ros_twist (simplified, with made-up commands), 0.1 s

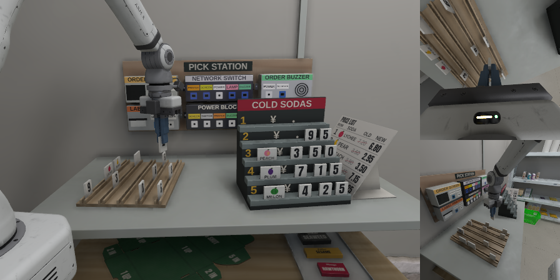R 524 -153 149, 0 0 -100, -30 -95 0, 4. Camera -226 -404 337, 96 15 -24, 15 -99 -1

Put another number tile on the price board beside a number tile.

twist: {linear: {x: -0.058, y: -0.206, z: 0.077}, angular: {x: -0.02, y: 0.01, z: -0.62}}
gripper: {position: 0.000}
